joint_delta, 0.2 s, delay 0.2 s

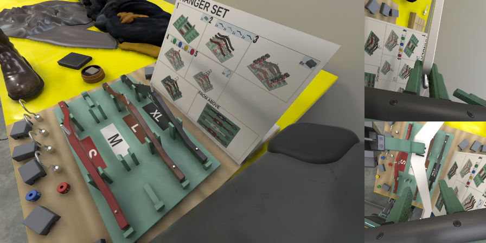R joints 166 17 -85 51 -64 114 9, 556 -138 456, 13 18 -97, 59 -80 -7, 46. L joints 133 14 -59 74 99 -61 -103, 612 -86 388, 27 -85 -45, 8 -44 89, 13. Torso joints 268. Base. Head -34 52. Camera 218 -42 411, 51 -34 -79, -56 -83 0

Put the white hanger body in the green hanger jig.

R502500500497500503499500 L544502444518504367515487 B500500500
